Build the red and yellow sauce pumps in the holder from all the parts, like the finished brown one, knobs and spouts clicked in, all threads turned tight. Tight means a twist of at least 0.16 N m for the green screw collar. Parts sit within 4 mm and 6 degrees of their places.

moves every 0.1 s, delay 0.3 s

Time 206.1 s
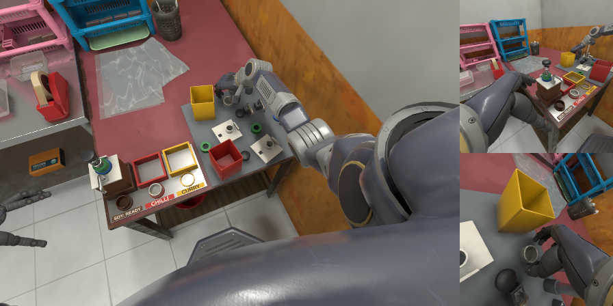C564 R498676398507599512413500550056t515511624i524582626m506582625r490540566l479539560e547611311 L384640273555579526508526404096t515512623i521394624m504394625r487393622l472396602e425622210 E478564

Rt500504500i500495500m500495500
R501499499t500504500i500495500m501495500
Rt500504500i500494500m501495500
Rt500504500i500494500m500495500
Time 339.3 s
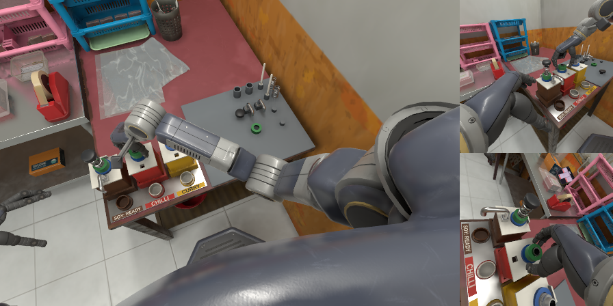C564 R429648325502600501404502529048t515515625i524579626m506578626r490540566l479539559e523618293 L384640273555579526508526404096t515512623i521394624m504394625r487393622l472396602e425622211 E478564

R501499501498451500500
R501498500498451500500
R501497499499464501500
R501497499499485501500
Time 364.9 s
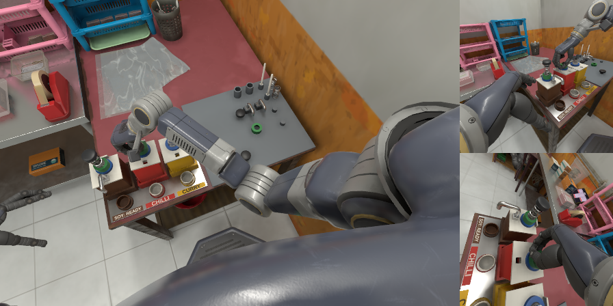C564 R429649325500600500401500511000t525549617i523558623m505563623r489542556l478542551e518619286 L384640274555579526508526404096t515512623i521394624m504394625r487393622l472396602e426622211 E478564

R503503504499449500500t489471501i500504500r500500502l500500503
R501500502499454501500t489482499i500501500
R501499499499459501500t499501500
R501498498500470500500t503510501
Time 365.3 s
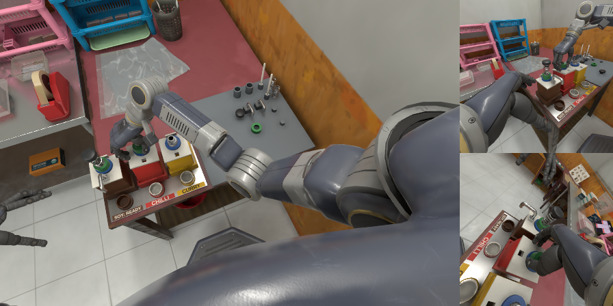C564 R429650326502600501414502450050t516513624i524578625m506579625r490540565l479539558e508608299 L384640274555579526508526404096t515512623i521394624m504394625r487393622l472396602e426622211 E478564

R501497497500485500500t505512501
hold
hold
hold
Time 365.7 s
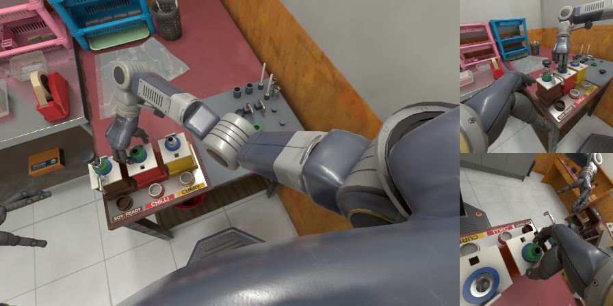C564 R429650325501600501451501413053t513510624i524578625m506579625r490540566l479539560e499595306 L384640273555579526508526404096t515512623i521394624m504394625r487393622l472396602e426622210 E478564

Rt500501500
Rt500503500i500497500m500497500
R501500499500499500500t500504500i500495500m500495500
R502500499500497500500t500505500m500495500
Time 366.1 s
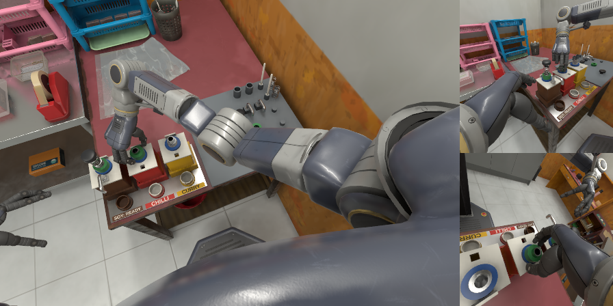C564 R429650325501600501453501412049t515514625i524578625m506579625r490540566l479539560e499595306 L384640273555579526508526404096t515512623i521394624m504394625r487393622l472396602e426622210 E478564

R502500500500497500500t500505500i500495500m500495500
R502501500500497500500t500505500i500495500m500495500
Rt500504500m501500500
Rt500504499i500498500m500498499
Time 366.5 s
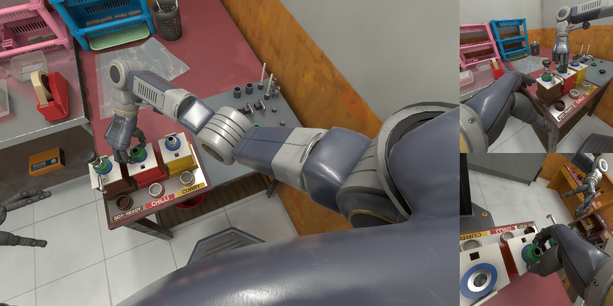C564 R429650325501600501454501411041t515518625i524574625m506575625r490540566l479539560e498594306 L384640273555579526508526404096t515512623i521394624m504394625r487393622l472396602e426622210 E478564

R502500499t501517496i499493498m500493497r500500498l500501498
Rt502527492i498488497m499487496r500500497l501500497
Rt503531490i498485496m499485495
R501499499500501501500t503531490i498485496m499485495r500500497l501501497
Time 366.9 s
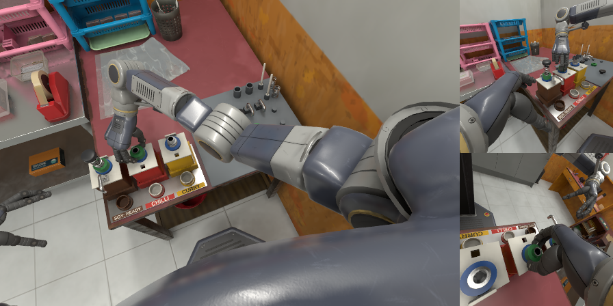C564 R429650326501600501457501410036t515521625i524572626m506573625r490540566l479539560e497592307 L384640273555579526508526404096t515512623i521394624m504394625r487393622l472396602e426622210 E478564

R501499499500510501500m500485495r499500497l501500497
R501499499500521500500i498485496
R502500499500526500500r500500497l500500498
R501500499501527500500
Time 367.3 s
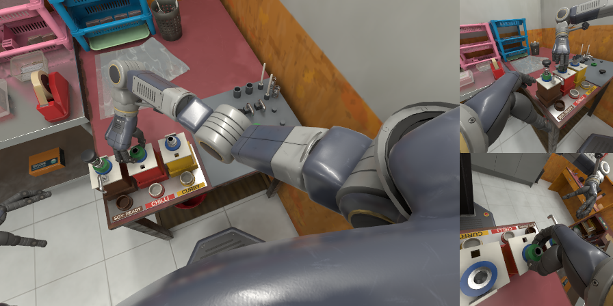C564 R429650325501600500454501411033t515523624i524571625m506572625r491540562l479540556e498593306 L384640273555579526508526404096t515512623i521394624m504394625r487393622l472396602e426622210 E478564

R500500500501527500500t510530490m499483495r500501497l500500498
R500500501500527500500t515530490i498488497m498482494l500501498
R500500502500528500500
R500500502501527500500t520530490r500501499
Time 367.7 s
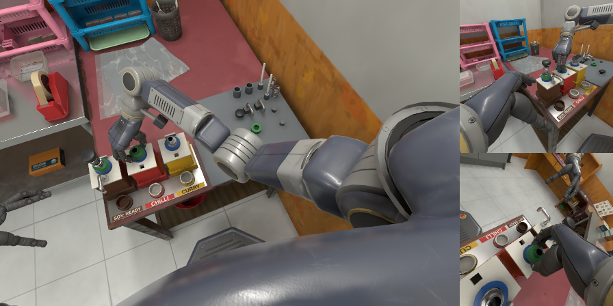C564 R429650325501600500425501434032t505524623i524568625m507573625r490540559l479540554e506605301 L384640273555579526508526404096t515512623i521394624m504394625r487393622l472396602e425622211 E478564

R499500502501518501500t523530490l500501499
R499500503t526530490m498481493r500501499
R500501503501504500500
Rt507528490i498492498m499478493r499501499
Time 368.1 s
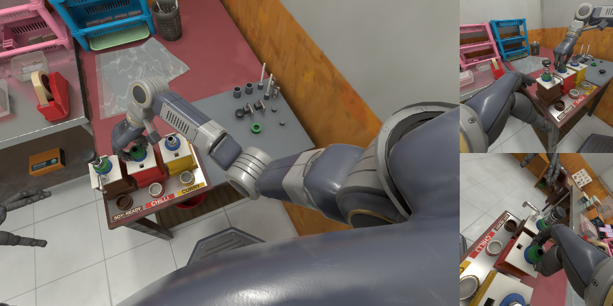C564 R429650325501600500406501465029t501525622i526565624m507573625r490541557l479541552e512613294 L384640274555579526508526404096t515512623i521394624m504394625r487393622l472396602e425622211 E478564

Rt492514495i499493498m501485496r499501499
Rt492506499i500494499m501490498
Rt492507499i500493499
R503501501t495504499i499493498
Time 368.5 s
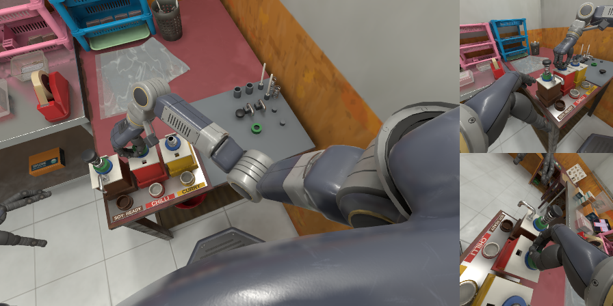C564 R429650325500600500405500470000t527549616i522557622m505560622r490542556l478541551e514614293 L384640274555579526508526404096t515512623i521394624m504394625r487393622l472396602e426622211 E478564

R503499501500502499500t492492503i500502500m500501500r500500503l500500502
R503498502500495499500t490474507i501514502m500513503r500499504l501499503
R504499501500473499500t490467507i501518502m500518503r500498508l501498507
R504501503500458500500t491463507i501517501m500517502r500499504l500499504
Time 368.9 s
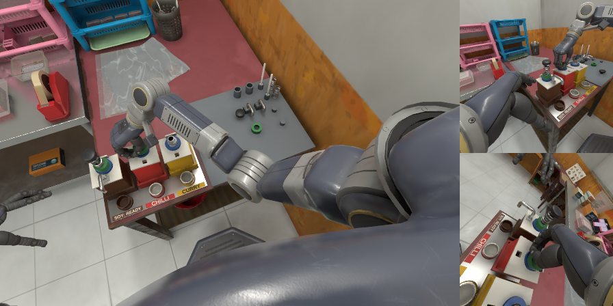C564 R428650325500600500404500471000t525550617i523558624m506559622r490543556l478541551e514614293 L384640274555579526508526404096t515512623i521394624m504394625r487393622l472396602e426622211 E478564

R504503506500457500500t490461505i500509500l500499502
R505504508500460500500t487458504r500500502l500500502
R506505509500471500500t484454502
R506506510500486500500t482451501
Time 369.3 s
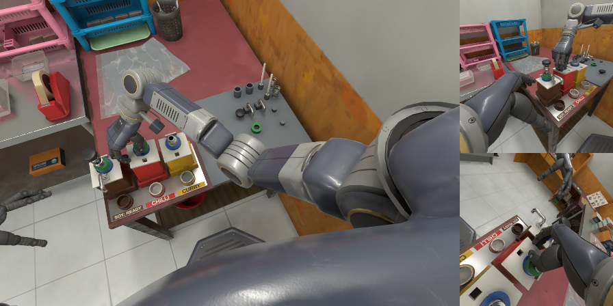C564 R428649325501600500425501434020t524541619i524576625m506577625r490541563l478540557e508608300 L384640274555579526508526404096t515512623i521394624m504394625r487393622l472396602e426622212 E478564

Rt481450500i501502500r500500502l501500501
Rt482453499
Rt484457498i501504501
Rt485459498i501505501l500500501
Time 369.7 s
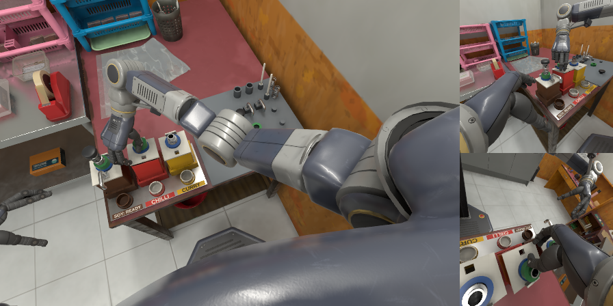C564 R427647324501600500452500412029t520532621i523576625m506578625r490541564l478539559e499596308 L384640275555579527508527404096t515512623i521394624m504394625r487393622l472396602e426622213 E478564

Rt490465497i500498500m500500501
R505509511501498500500t496482500i500495500m501500500
R505509510501496500500t496488500
R501504508501496501500t495499501i497497500m501498499
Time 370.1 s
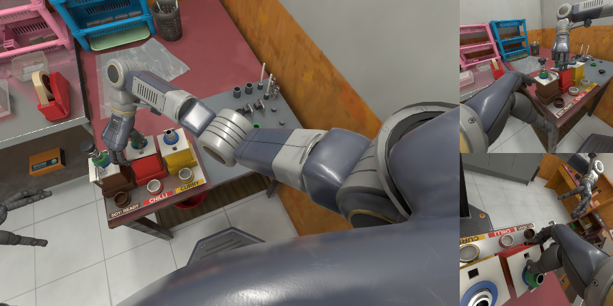C564 R428647324501600500452500413044t517521624i524580626m506580625r490541566l479539559e499595307 L384640274555579526508526404096t515512623i521394624m504394625r487393622l472396602e426622212 E478564

R499502508501497501500t498509502i494487500m500491499r500500499l500500499
Rt498521501i493480499m500484498r500500497l501500497
Rt499533497i493474497m500478496
Rt498532497i493473497r500500497
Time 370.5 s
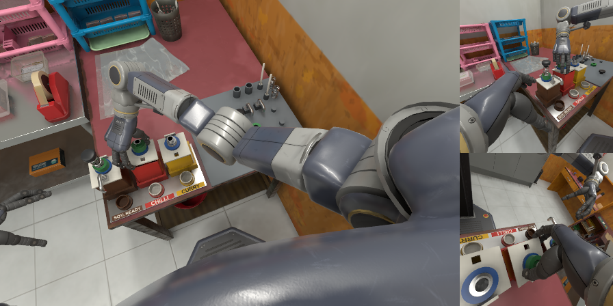C564 R429650324501600499456500410075t518500624i530591625m506591626r490541566l479539560e498594307 L384639274555579526508526404096t515512623i521394624m504394625r487393622l472396602e425622211 E478564

Rt497530497r500500497l501500498
Rm501478496l501500498
Rt496529497r500500497l500500498
R498500506502509501500t495529498r500500497l500500498
R498500506502520500500m502479497l500500498
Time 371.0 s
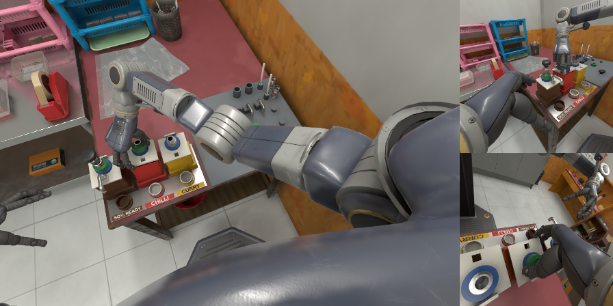C564 R429650324502600499457500410070t520504625i530590625m504590625r490541561l479539556e497593307 L384640274555579526508526404096t515512623i521394624m504394625r487393622l472396602e425622211 E478564

R499500507502526501500t498530497i492475498m502481497r500501497l500501498
R498501508502528501500l500501498
R497501510502529501500i490476498r500501498
R497501511502530501500t499522494i491474496m500475495r500501499l500501499
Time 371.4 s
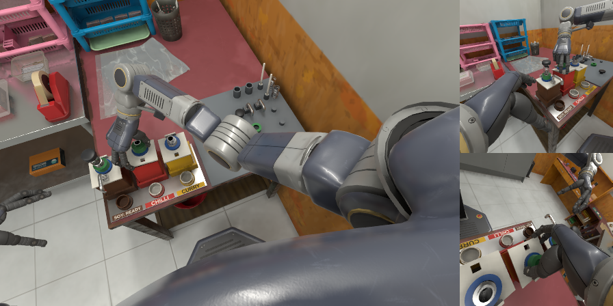C564 R429650324502600499441501419066t516507625i532589625m505589625r490540559l479539554e501599306 L384639274555579526508526404096t515512623i521394624m504394625r487393622l472396602e425622211 E478564

R498502511502530501500t501516494i491474495m500474494r500501499l500501499
R499503511502529501500t503515494i491476495m500474494
R502503512502520500500t502509497i493480496m500475494r500501499l500501499
R503505513501510500500t504510497m500475494
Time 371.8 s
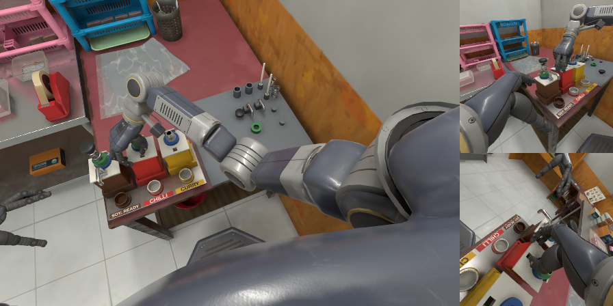C564 R429650324501600499414501449026t515535621i530572625m505580625r490542557l478541552e509610299 L384640274555579526508526404096t515512623i521394624m504394625r487393622l472396602e425622212 E478564

Rt505512496i493482495m500474493
Rt505514495i493481494m500473492
Rt504512495i494484495m500478494
Rt502505498i497494498m500490498
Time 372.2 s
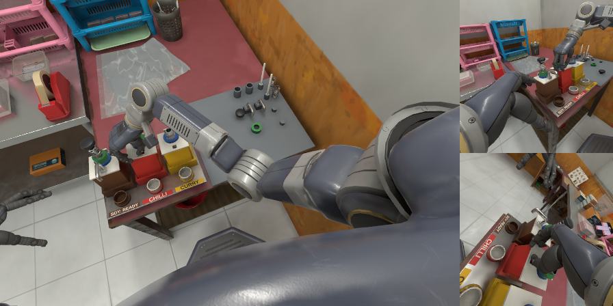C564 R428649324500600499406500467019t512536621i528564625m505577626r490543556l478542551e513614295 L384640274555579526508527404096t515512623i521394624m504394625r487393622l472396602e426622212 E478564

R505505514t500499500i500501500m500501500
Rt499498501i500503500m500502500
R503502513502503499500t499495501i499502499m499501499
R501494512t499494500i497501499m499500499
R500484512t501485502i495509499m499503499r500499504l501498503
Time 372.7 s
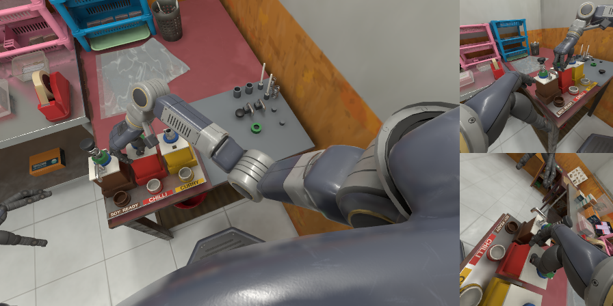C564 R429649324500600499405500468021t513537620i531567626m506581627r490543556l478542551e514614294 L384640274555579526508526404096t515512623i521394624m504394625r487393622l472396602e426622212 E478564

R504476513502502500500t502477503i492518499m500510498l500499503
R511474514502501500500t502479503i486518499r500498507l501498506
R523481519502500499500t501486501i483510499m501505499l500499504
R536490521501498499500t501493500i486502500m501497500r500500504l500500503
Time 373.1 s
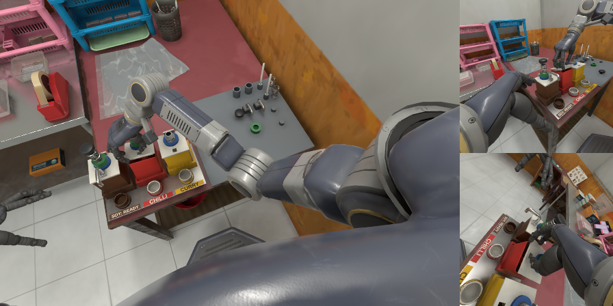C564 R429644324501600499405500468040t513526622i536578625m505586626r490542558l478541552e513614294 L384639274555579526508526404096t515512623i521394624m504394625r487393622l472396602e425622212 E478564

R545496522501497499500i490496500m501493500r500500502l500500502
R550498520500496499500i497495501m500493500r500500502
R552499519500495499500i501495501
R552501519500494499500i503496501r500500502l500500501
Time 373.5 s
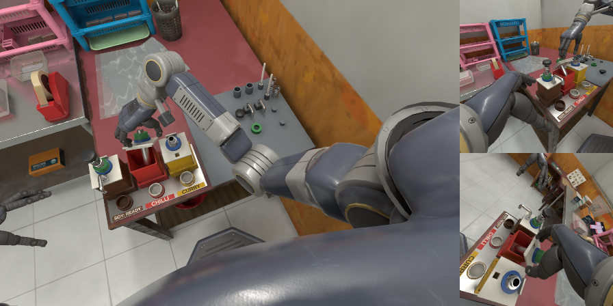C564 R442636331500600500406500465069t514508624i520593624m506592625r490541563l478540557e517614296 L384640273555579526508526404096t515512623i521394624m504394625r487393622l472396602e426622210 E478564

R549507520500494500500
R547515520500495500500i504499500
R547521520500495499500l501499501
R546523519500495499500
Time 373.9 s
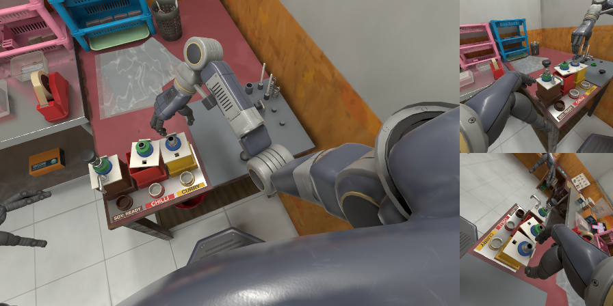C564 R463637340500600501409501458064t515507624i520588625m506587625r490541566l478540558e524616298 L384640273555579526508526404096t515512623i521394624m504394625r487393622l472396602e425622211 E478564

R545524518500495500500
R545524518500495500500
R545524518500496499500
R545524518500496499500
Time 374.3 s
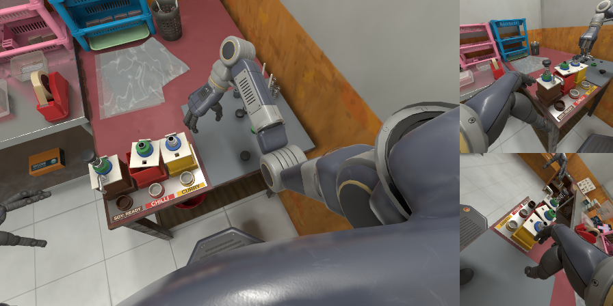C564 R484646349501600501412501452064t515507624i523587625m506587625r490541566l479539559e532618298 L384640273555579526508526404096t515512623i521394624m504394625r487393622l472396602e425622210 E478564

R544524518500495500500
R544523518501495500500
R543523517501496500500
R540523517501496499500
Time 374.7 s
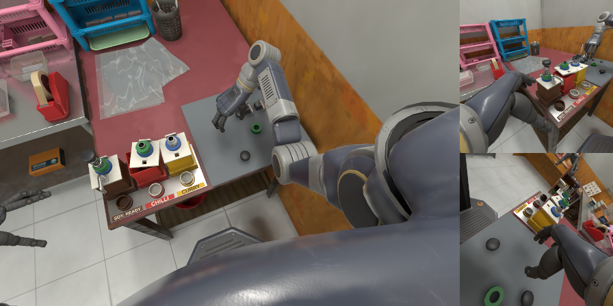C564 R504658358501600500416501446064t515507624i524587625m506587625r490541566l479539560e538617302 L384640273555579526508526404096t515512623i521394624m504394625r487393622l472396602e425622210 E478564

R531520513500497499500
R521517508500498500500
R511510504501499500500
R504503501
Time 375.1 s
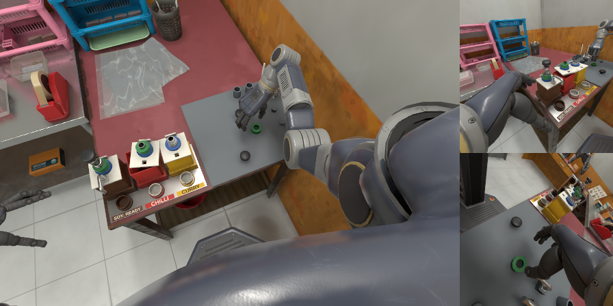C564 R523669366501600500420501440064t515507624i524587625m506587625r490541566l479539560e545611310 L384640273555579526508526404096t515512623i521394624m504394625r487393622l472396602e425622210 E478564

R501500500
hold
hold
hold
hold
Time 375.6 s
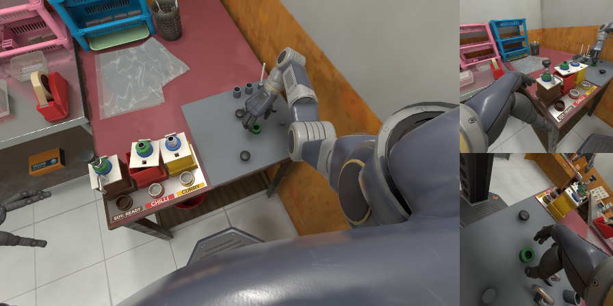C564 R526672367501600501421501439064t515507624i524587625m506587625r490541566l479539560e546610312 L384640273555579526508526404096t515512623i521394624m504394625r487393622l472396602e425622210 E478564

R500500499
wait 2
R499507498t500503500i500496500m500498500
R499515498499500500500t500506500i500494500m500495500
R500517498i500494500
R500514499t500505500i500494500m500495500
R500509500t500504500i500495500m500495500
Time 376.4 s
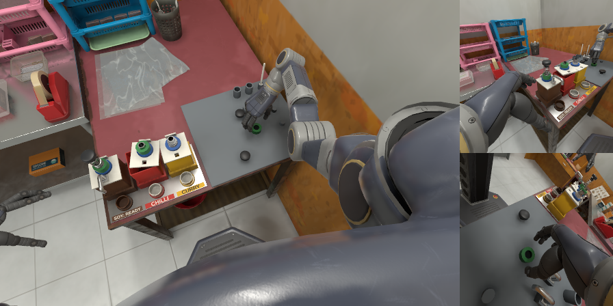C564 R525674367501600501421501439063t515508624i524586625m506586625r490541566l479539560e546610312 L384640273555579526508526404096t515512623i521394624m504394625r487393622l472396602e425622210 E478564

R501504500t500504500i500495500m500495500
R501501499t500504500i500496500m500495500
Rt500504500i500496500m500495500
Rt500504500i500496500m500495500
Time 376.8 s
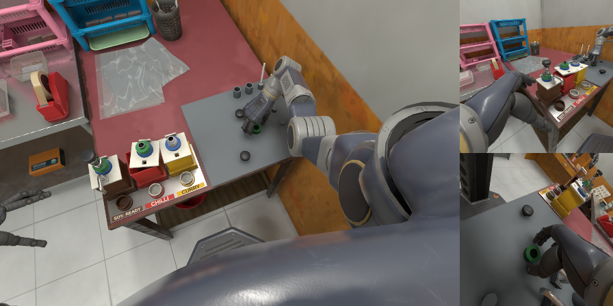C564 R525680367501600500421501439050t515514624i523579625m506580625r490541566l479539560e546608314 L384640273555579526508526404096t515512623i521394624m504394625r487393622l472396602e425622210 E478564

Ri500496500m501495500
Rt500504500i500496500m501495500
Rt500499500i500501500m500495500
Rt500501500i500501500m499500500
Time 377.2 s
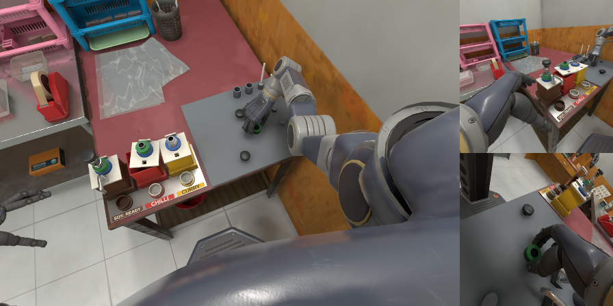C564 R525680367501600500421501439040t515519624i523574625m506574625r490541566l479539560e546608315 L384640273555579526508526404096t515512623i521394624m504394625r487393622l472396602e425622210 E478564

Rt500505499i500499500m500499499r500500499l500500499
Rt501511499i500495500m500497499r500500497l500500497
R500499499t500506499i500497500m500498499
R500493498t500506499m500497499r500500497
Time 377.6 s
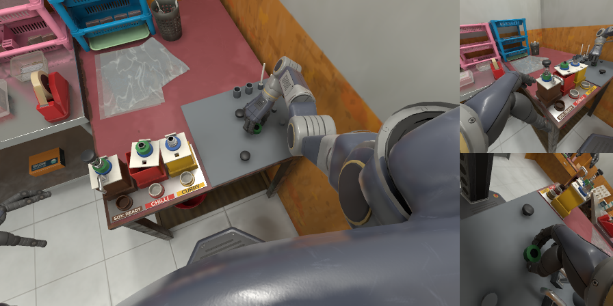C564 R525680367501600500421501439038t515518624i524573625m506570626r490541566l479539560e546608315 L384640273555579526508526404096t515512623i521394624m504394625r487393622l472396602e425622210 E478564

R499486498500499500500t500506499i499497499m500496499r500500497l501501497
R494479496500497500500t500508499i499495499m500495499
R486475493500494500500r499500497
R476475488500491500500t501509499m500495499r499500497l500500498
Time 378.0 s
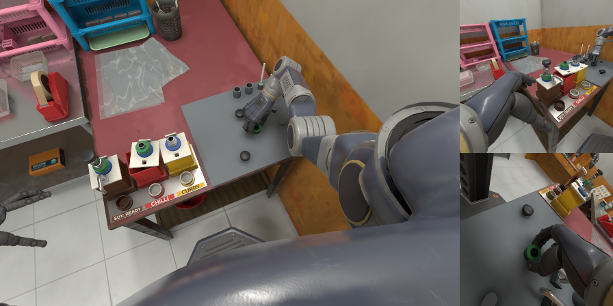C564 R525679367501600500421501439036t515520624i524572626m506571625r490541563l479539557e546608314 L384640273555579526508526404096t515512623i521394624m504394625r487393622l472396602e425622210 E478564

R467476484500488500500t501511498i500495499l500500498
R463477482499486500500m500494498r500501497l500500498
R461477482499485500500t501512498l500501498
R460477482500484501500r500501498
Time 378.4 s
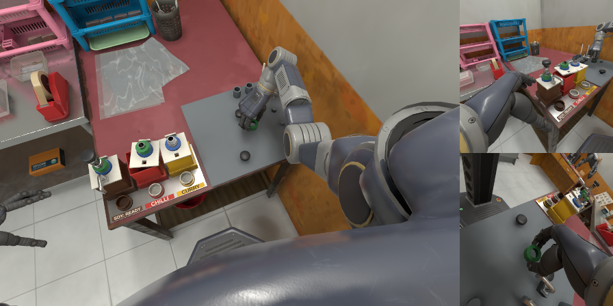C564 R518669364501600500426501432035t515520624i523571625m506570625r490541560l479540554e543611311 L384640273555579526508526404096t515512623i521394624m504394625r487393622l472396602e425622210 E478564

R461477481500484501500
R461477481499485500500
R461477482499485500500r500501499l500501500e486489510
R461477482500485501500e492486515
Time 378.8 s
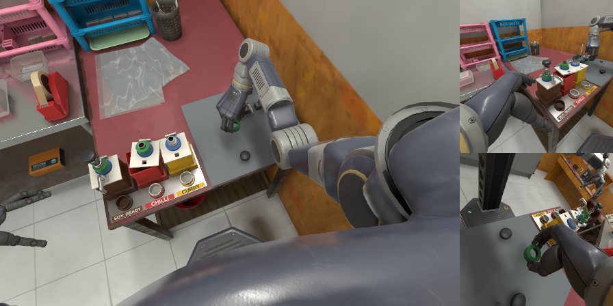C564 R501659356501600500444501417035t515521624i524571625m506570625r490541557l478541551e536611309 L384640273555579526508526404096t515512623i521394624m504394625r487393622l472396602e425622210 E478564

R461477482500485501500e490483516
R461477481499485500500e483480516
R462477481499485500500e478477515
R462479482500485501500e474476511
